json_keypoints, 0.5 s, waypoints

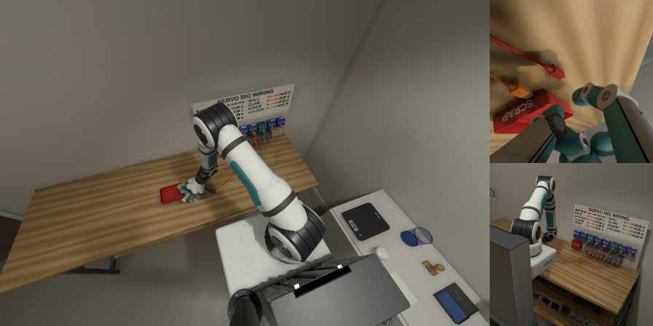R 464 347 64, -11 65 -75, -13 74 66, 36, tips 0 28 100, 15 -5 147, 16 20 108, -15 19 106, -15 -5 147. Camera 11 165 949, 53 -19 -83, -33 -95 0
{"arm": {"points": [477.8, 269.4, 154.5, 468.1, 326.2, 45.5, 460.8, 367.8, 82.2], "thumb": [0.0, 28.3, 99.6], "index": [15.0, -5.3, 146.6], "middle": [15.9, 19.9, 107.7], "ring": [-15.5, 18.5, 106.4], "little": [-15.5, -5.0, 146.5]}}

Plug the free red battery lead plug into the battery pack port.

{"arm": {"points": [481.8, 272.0, 126.1, 469.8, 328.2, 17.1, 461.2, 369.5, 53.7], "thumb": [0.0, 28.2, 99.7], "index": [15.1, -5.2, 146.6], "middle": [16.1, 20.8, 107.3], "ring": [-15.4, 18.5, 106.7], "little": [-15.1, -5.2, 146.5]}}
